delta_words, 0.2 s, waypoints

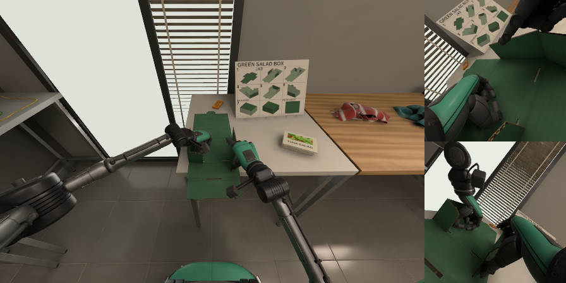R 75 418 372, -22 74 64, -24 -68 70, 71, tips 14 -13 123, 15 103 125, 6 43 74, -10 40 66, -21 39 59. L -33 482 445, 7 99 11, -55 13 -83, 2, tips 18 -34 102, 18 -59 108, 6 -44 74, -10 -40 66, -21 -39 60. Base. Head 0 39. Camera 1341, 0 69 72, 100 0 0

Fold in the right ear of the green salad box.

R left 15 up 2 away 23 cw 4 close 1t501500500i501502499m500500500r500500500l500500500 L left 2 down 17 near 3 tipaway 0 open 7t503507503i500500500m500500500l500500500 B500500500
